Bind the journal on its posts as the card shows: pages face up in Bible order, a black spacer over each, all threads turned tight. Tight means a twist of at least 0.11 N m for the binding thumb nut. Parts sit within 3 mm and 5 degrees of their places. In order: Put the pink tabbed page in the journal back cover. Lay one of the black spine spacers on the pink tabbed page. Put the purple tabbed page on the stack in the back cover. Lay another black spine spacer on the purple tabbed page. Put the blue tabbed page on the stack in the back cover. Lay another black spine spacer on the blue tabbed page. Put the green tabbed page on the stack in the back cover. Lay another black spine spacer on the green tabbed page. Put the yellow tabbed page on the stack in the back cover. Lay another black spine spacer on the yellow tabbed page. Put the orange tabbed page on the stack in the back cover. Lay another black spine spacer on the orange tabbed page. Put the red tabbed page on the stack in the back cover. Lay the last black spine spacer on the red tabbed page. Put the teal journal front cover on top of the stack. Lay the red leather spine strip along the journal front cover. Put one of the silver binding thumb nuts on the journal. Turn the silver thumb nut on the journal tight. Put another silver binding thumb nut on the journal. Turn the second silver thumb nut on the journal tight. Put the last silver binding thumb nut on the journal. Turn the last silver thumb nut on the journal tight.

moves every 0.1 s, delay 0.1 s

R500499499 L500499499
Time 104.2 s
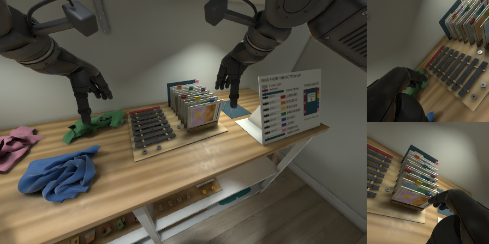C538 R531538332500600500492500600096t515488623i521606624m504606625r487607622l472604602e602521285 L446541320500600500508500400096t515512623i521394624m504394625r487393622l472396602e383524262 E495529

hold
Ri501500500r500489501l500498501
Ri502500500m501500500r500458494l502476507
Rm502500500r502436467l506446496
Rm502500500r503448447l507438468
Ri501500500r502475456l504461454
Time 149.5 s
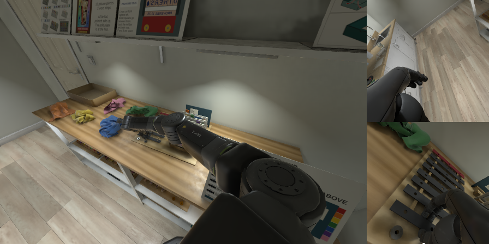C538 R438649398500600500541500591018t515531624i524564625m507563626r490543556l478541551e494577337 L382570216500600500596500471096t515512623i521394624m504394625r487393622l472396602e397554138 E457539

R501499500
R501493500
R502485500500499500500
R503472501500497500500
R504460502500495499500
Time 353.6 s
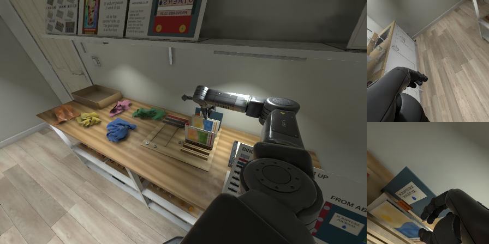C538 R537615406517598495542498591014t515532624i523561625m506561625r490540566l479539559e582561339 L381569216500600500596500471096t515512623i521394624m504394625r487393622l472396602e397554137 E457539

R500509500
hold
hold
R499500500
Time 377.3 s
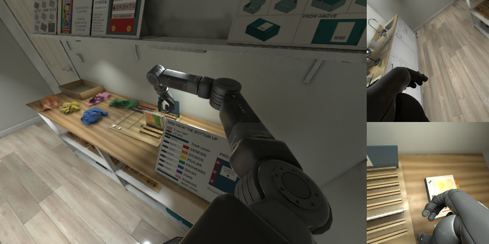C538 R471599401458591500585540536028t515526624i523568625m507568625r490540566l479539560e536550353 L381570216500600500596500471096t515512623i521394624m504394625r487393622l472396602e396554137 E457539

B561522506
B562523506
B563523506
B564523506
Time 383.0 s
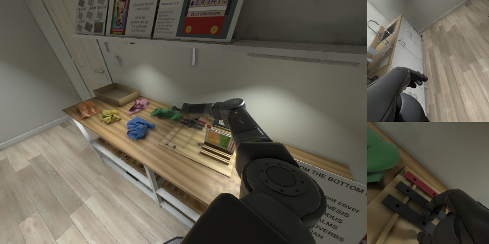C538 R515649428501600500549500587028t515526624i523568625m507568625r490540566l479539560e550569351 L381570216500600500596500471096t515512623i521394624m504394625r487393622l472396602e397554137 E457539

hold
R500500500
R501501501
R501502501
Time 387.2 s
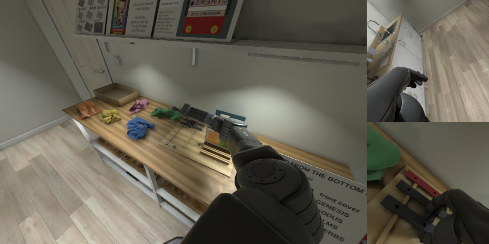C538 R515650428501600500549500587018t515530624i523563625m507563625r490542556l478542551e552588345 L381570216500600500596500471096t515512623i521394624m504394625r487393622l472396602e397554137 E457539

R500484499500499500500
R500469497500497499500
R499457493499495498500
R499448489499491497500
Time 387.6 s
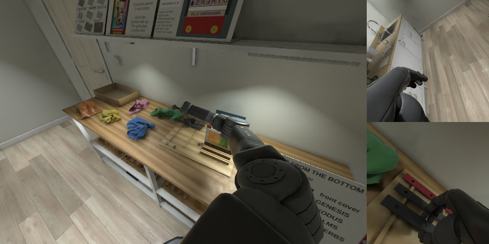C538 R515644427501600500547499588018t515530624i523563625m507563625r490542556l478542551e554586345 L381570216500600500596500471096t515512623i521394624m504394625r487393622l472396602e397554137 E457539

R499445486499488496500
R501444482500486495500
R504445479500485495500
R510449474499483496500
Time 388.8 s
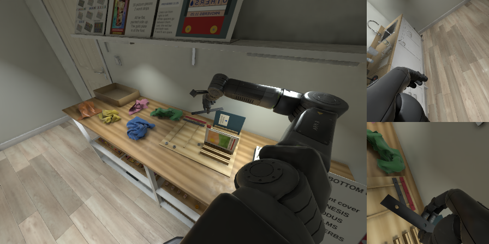C538 R539595394512599506482496598018t515530624i523563625m507563625r490542556l478542551e603544317 L381570216500600500596500471096t515512623i521394624m504394625r487393622l472396602e397554137 E457539

R546499463498486503500e527464434
R547502465499486503500
R547505466499486503500
R547507467499485502500
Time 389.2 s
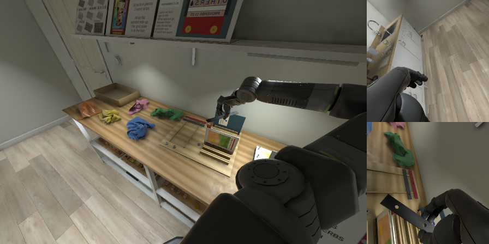C538 R555595381508599507465496594018t515530624i523563625m507563625r490542556l478542551e611533298 L381570216500600500596500471096t515512623i521394624m504394625r487393622l472396602e397554137 E457539

R547509469498485502500e512508447
R548513471498484502500e513526452
R548518474498483502500e512539459
R547524478498482501500
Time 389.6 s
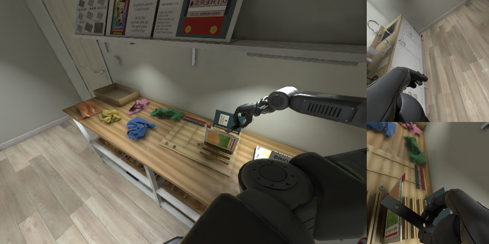C538 R574599368504600507447496585018t515530624i523563625m507563625r490542556l478542551e616535276 L381570216500600500596500471096t515512623i521394624m504394625r487393622l472396602e397554138 E457539

R545530483497482501500
R541536489497482500500
R537541495497483500500
R532546501497484499500
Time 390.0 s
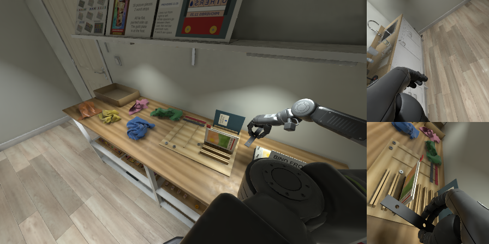C538 R592611360500600504428497570018t515530624i523563625m507563625r490542556l478542551e618552268 L381570217500600500596500471096t515512623i521394624m504394625r487393622l472396602e396554138 E457539

R527547505497486499500
R519542505498490499500
R511535503499494499500
R505525501500497499500
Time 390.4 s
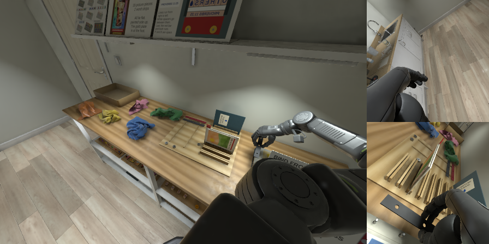C538 R603629360499600501416499555018t515530624i523563625m507563625r490542556l478542551e618563276 L381570217500600500596500471096t515512623i521394624m504394625r487393622l472396602e396554138 E457539

R502515500
R500506500
hold
hold
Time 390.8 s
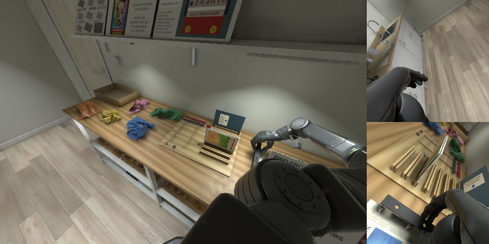C538 R605637361500600500415500552018t515530624i523563625m507563625r490542556l478542551e617567278 L381570216500600500596500471096t515512623i521394624m504394625r487393622l472396602e396554138 E457539

hold
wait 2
R498498501
hold
hold
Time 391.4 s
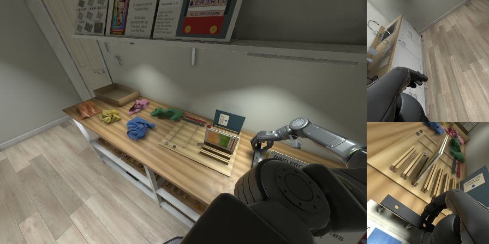C538 R605637361500600501415500553018t515530624i523563625m507563625r490542556l478542551e617567278 L381570216500600500596500471096t515512623i521394624m504394625r487393622l472396602e396554138 E457539

hold
hold
Re501489503
Re502478508
Re501473510 Le501500499
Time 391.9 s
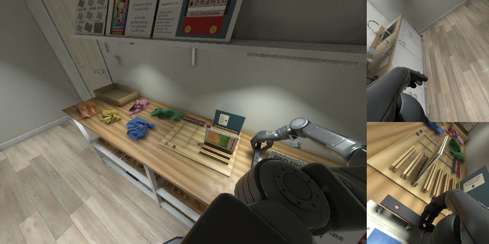C538 R605637361500600500415500552018t515530624i523563625m507563625r490542556l478542551e618565279 L381570216500600500596500471096t515512623i521394624m504394625r487393622l472396602e396554138 E457539

R498499500e500475510 Le503499498
Re499476511
Re498479511
Re497480510
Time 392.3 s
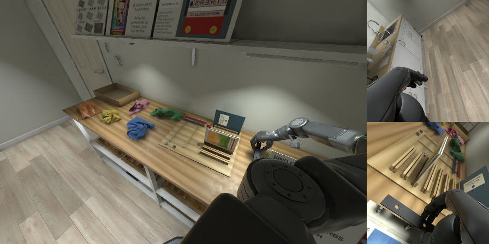C538 R605637361500600500415500552018t515530624i523563625m507563625r490542556l478542551e618555283 L381570216500600500596500471096t515512623i521394624m504394625r487393622l472396602e396554138 E457539

hold
hold
hold
hold
R499500497499499500500
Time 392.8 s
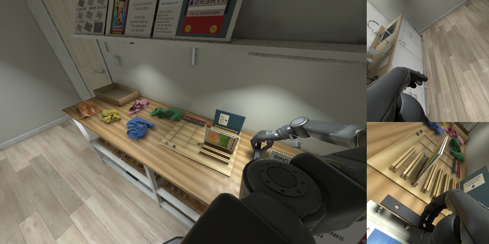C538 R605636361500600501415500553018t515530624i523563625m507563625r490542556l478542551e617549286 L381569216500600500596500471096t515512623i521394624m504394625r487393622l472396602e396554138 E457539

R498501494t502510497m499495498r500501499e502505493
R497502490499499499500e503507489
R497503487
R497503488
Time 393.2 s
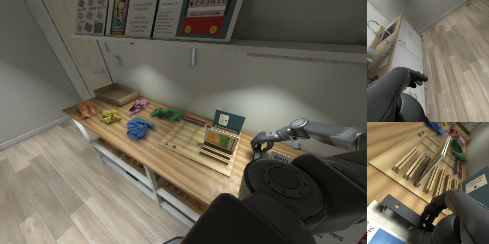C538 R604638358500600499414501551018t516530624i523563625m506563625r490543556l478542551e618552282 L381570216500600500596500471096t515512623i521394624m504394625r487393622l472396602e396554137 E457539

R498501493499500499500
R498500497
hold
R499500500
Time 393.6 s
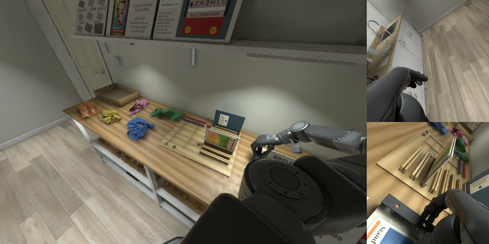C538 R604639355501600499414502551018t516530624i523563625m506563625r490543556l478542551e618551282 L381571217500600500596500471096t515512623i521394624m504394625r487393622l472396602e396554138 E457539

R499501500
R499502500
R499502500
R499502500
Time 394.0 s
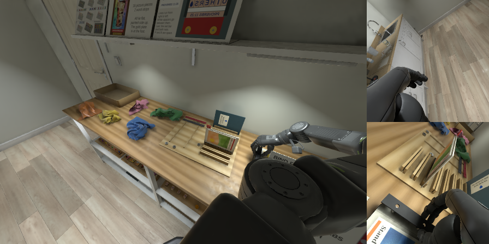C538 R604640355501600498414502551018t516530624i523563625m506563625r490543556l478542551e618551281 L381570216500600500596500471096t515512623i521394624m504394625r487393622l472396602e396554137 E457539

R499502501t500509498
R499502501
R499502500
hold
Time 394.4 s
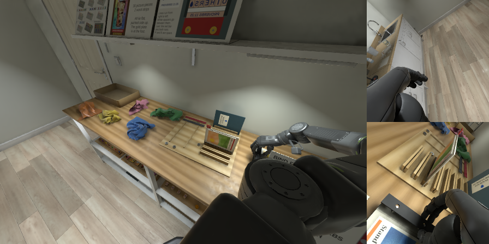C538 R604641355501600498414502551018t515530624i523563625m506562625r490543556l478542551e618552282 L381570217500600500596500471096t515512623i521394624m504394625r487393622l472396602e396554138 E457539

hold
hold
R499501501
R499502501
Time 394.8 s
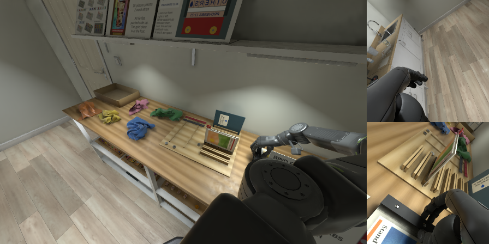C538 R604641355501600498414502551018t515530624i523563625m506562625r490543556l478542551e618552282 L381570216500600500596500471096t515512623i521394624m504394625r487393622l472396602e396554137 E457539

R499502501
R500502501
R499501501
R498500501
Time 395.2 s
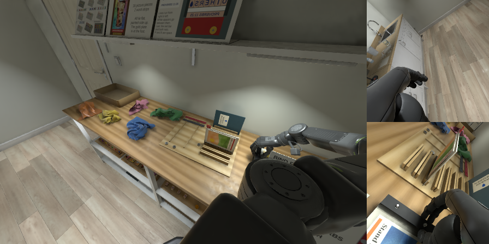C538 R604642355501600498414502551018t515530624i523563625m506563625r490543556l478542551e618553282 L381570216500600500596500471096t515512623i521394624m504394625r487393622l472396602e396554137 E457539

R497499500
hold
R499499499
hold
hold
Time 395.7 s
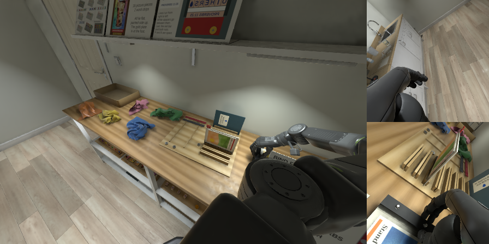C538 R604643355501600498414502551018t515530624i523563625m506562625r490543556l478542551e618553282 L381570216500600500596500471096t515512623i521394624m504394625r487393622l472396602e396554137 E457539

R499499501t500508498i500497499m500497499
Rt500503500i500499500m500499500
Rt500499500i500501500m500501500
Rt500499500i500501500m500501500
Rt500498500i500502500m500502500
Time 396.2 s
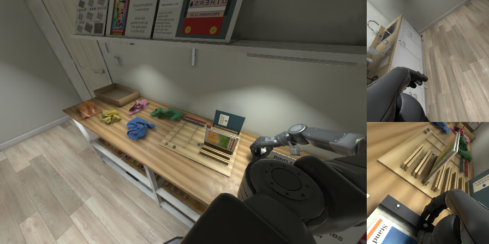C538 R604643355501600498414502551020t515528625i523564625m506564625r490543556l478542551e618553282 L381570216500600500596500471096t515512623i521394624m504394625r487393622l472396602e396554137 E457539

Rt500498500i500503500m500503500
Rt500497500i500503500m500503500
Ri500503500m500503500r500500503l500500502
Rm500502500r500499504l500499503
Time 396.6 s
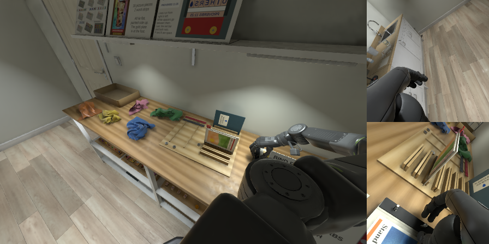C538 R604643355501600498414502551025t514526624i523566625m506566625r490543556l478542551e618553282 L381570216500600500596500471096t515512623i521394624m504394625r487393622l472396602e396554137 E457539

Rr500498507l501498506
Ri500501500m500501500
Rr500500504l500500503
Rr500500502l500500502
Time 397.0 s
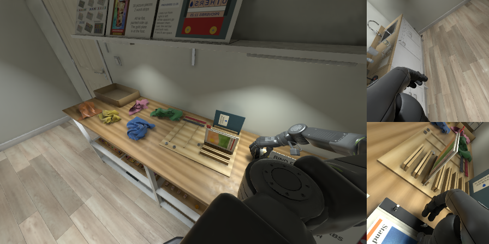C538 R604643355501600498414502551028t514525624i523568625m506568625r490541562l479540556e618553282 L381570216500600500596500471096t515512623i521394624m504394625r487393622l472396602e396554137 E457539

Rt501500500r500500502l500500502
hold
Rr500499502
Rl500499501
Re501511491
Re502520487
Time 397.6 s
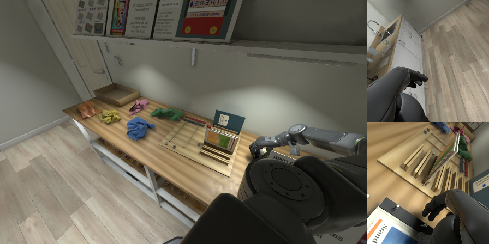C538 R604642355501600498414502551029t515525624i523569625m506569625r490540566l479539559e618553282 L381570216500600500596500471096t515512623i521394624m504394625r487393622l472396602e396554137 E457539

Re502523486
Re500520490
hold
hold
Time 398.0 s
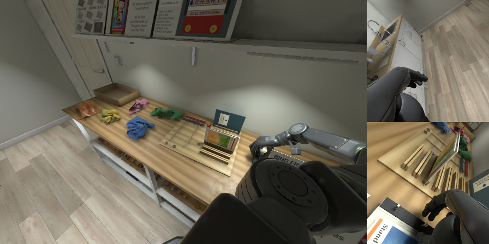C538 R604641355501600498414502551029t515525624i523569625m506569625r490540566l478539560e618560278 L381569216500600500596500471096t515512623i521394624m504394625r487393622l472396602e396554138 E457539

hold
hold
hold
R499493500
R499486500t500503500i500497500m500498500
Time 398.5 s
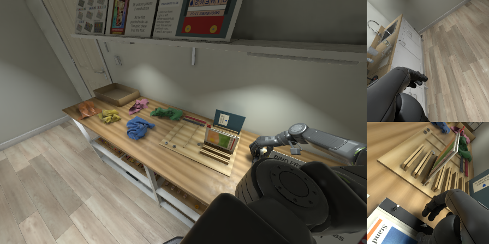C538 R604642355501600498414502551029t515525624i523569625m506569625r490540566l478539560e618561277 L381570216500600500596500471096t515512623i521394624m504394625r487393622l472396602e396554138 E457539

R498472501500502500500t500505500i500495500m500495500
R497462501500504500500t500505500i500495500
R494458502501510499500t500505500i500495500m500495500
R491461504501515498500t500502500i500499500m500499500
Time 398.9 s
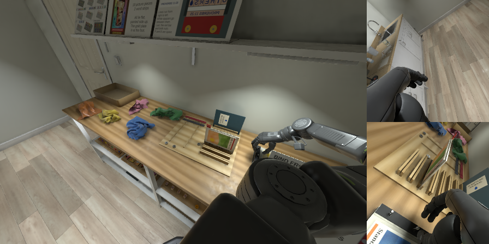C538 R604632355501600499416502553021t515529624i523565625m506565625r490540566l478539560e618556275 L381570216500600500596500471096t515512623i521394624m504394625r487393622l472396602e396554138 E457539

R489467505501518497500t500508498i500496499m500497499r500500498l500501499
R487472505500519498500t500501500i500499500m500499500r499500500l501500500
R486476506501519498500t500507498i500496499m500496499r500500499l501500499
R484477506501519498500t500498501i500500501m500500501r500500501l500500501
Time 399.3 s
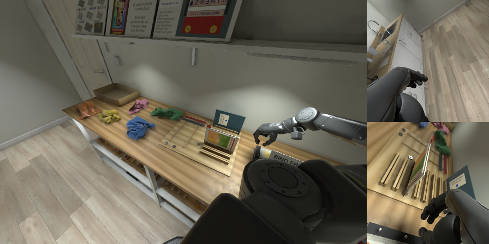C538 R600618357504600499430504571012t515535624i523561625m506562625r490540565l479539559e618545270 L381570217500600500596500471096t515512623i521394624m504394625r487393622l472396602e396554138 E457539

R482478507501519498500i500501500
R481479507501519498500
R480481507501519498500e478443516
R478482508501519498500t500499500e468436524
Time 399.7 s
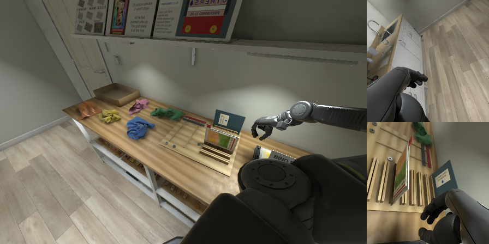C538 R594610360507600499452505587013t515533624i523561625m506561625r490540566l478539560e614528271 L381570217500600500596500471096t515512623i521394624m504394625r487393622l472396602e396554138 E457539

R477484508501518498500e462439529
R479487507501516498500e454443532
R480489505501514499500e452452532
R481493504500512499500e467472521
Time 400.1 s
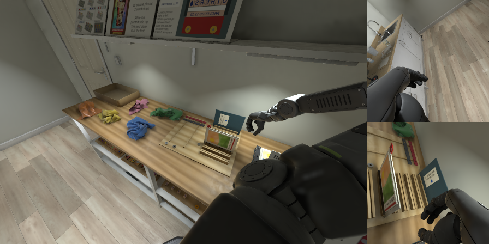C538 R586604362510599498474504597014t515533624i524562625m506562626r490540566l478539560e599504283 L381570217500600500596500471096t515512623i521394624m504394625r487393622l472396602e396554138 E457539

R482494505500510499500e491493506
R486493506501510499500e509507496
R485492507501513499500
R479492509501516498500e515516503
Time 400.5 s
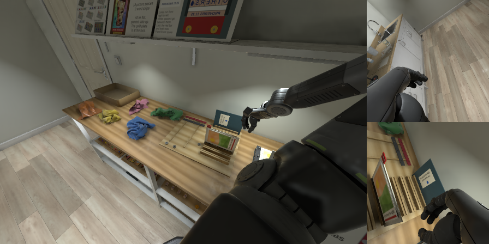C538 R579601364512599497489504599014t515532624i524562625m506562626r490540566l478539560e592498287 L381570216500600500596500471096t515512623i521394624m504394625r487393622l472396602e397554137 E457539

R474492511501518498500e514519512
R472493511502519497500e509518520
R472495511502519497500
R472497511501519497500
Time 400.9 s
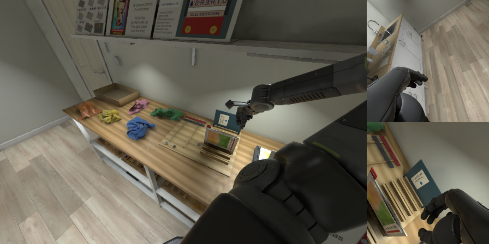C538 R570598368513599496513502599014t515532624i524562625m506562626r490540566l478539560e597505292 L381570216500600500596500471096t515512623i521394624m504394625r487393622l472396602e396554138 E457539

R474500511501519498500
R474504510501518498500
R478512508501516498500
R484520506500512498500
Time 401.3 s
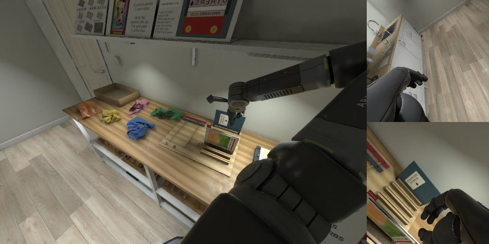C538 R558598372515599494541499591014t515532624i524562625m506562626r490540566l478539560e593511311 L381570216500600500596500471096t515512623i521394624m504394625r487393622l472396602e397554137 E457539

R490522504500507499500
R495518502
R498510501
hold
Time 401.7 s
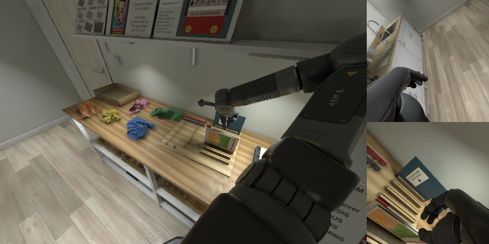C538 R555605373516598492549499587014t515532624i524562625m506562626r490540566l478539560e592516317 L381570216500600500596500471096t515512623i521394624m504394625r487393622l472396602e397554137 E457539

hold
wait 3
R499500501
hold
R499501502
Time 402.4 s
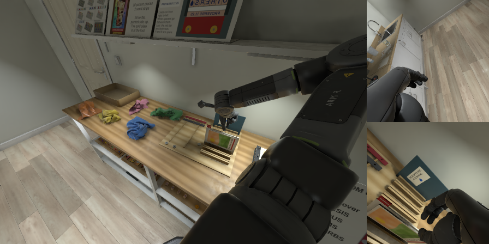C538 R555606373516598493548499587014t515532624i524562625m506562626r490540566l478539560e592517318 L381570216500600500596500471096t515512623i521394624m504394625r487393622l472396602e397554137 E457539

hold
hold
hold
R498506500500501500500
R498514500
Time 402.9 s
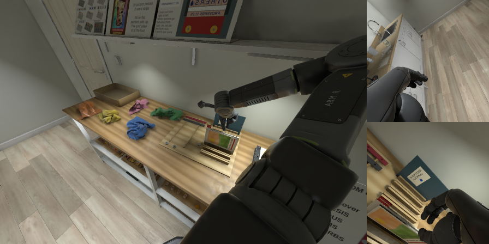C538 R555607373516598493549499587014t515532624i524562625m506562626r490540566l478539560e592517318 L381570216500600500596500471096t515512623i521394624m504394625r487393622l472396602e397554137 E457539

R499522500
R500525501
R499522501
R499516501
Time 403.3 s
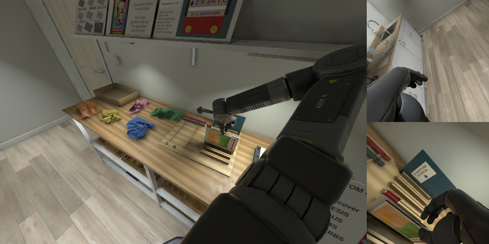C538 R555616373516598492549499587014t515532624i524562625m506562626r490540566l478539560e592523322 L381570216500600500596500471096t515512623i521394624m504394625r487393622l472396602e397554137 E457539

hold
R499502500
hold
Rt500505500i500496500m500495500
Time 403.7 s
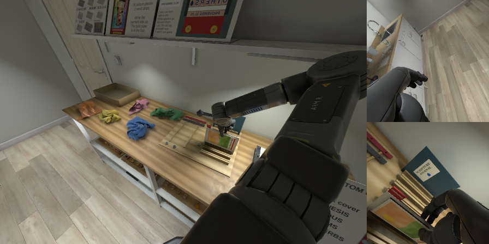C538 R555619373516598492549499587014t515532624i524562625m506562626r490540566l478539560e592526324 L381570216500600500596500471096t515512623i521394624m504394625r487393622l472396602e397554137 E457539

hold
Rt500505500i500496500m500494500
Rt500505500i500495500m500494500
Rt500504500m500494500
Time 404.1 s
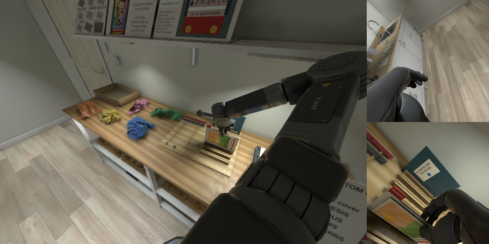C538 R555619373516598492549499587005t515537624i524558625m506556626r490540566l478539560e592526324 L381570216500600500596500471096t515512623i521394624m504394625r487393622l472396602e397554137 E457539

Rt500499500i500495500m500500499
Rt500503499i500499500m500497498
Rt501511496i499497498m500494496r500500499l501500498
Rt502518494i498494497m499490496r500500497l501500497
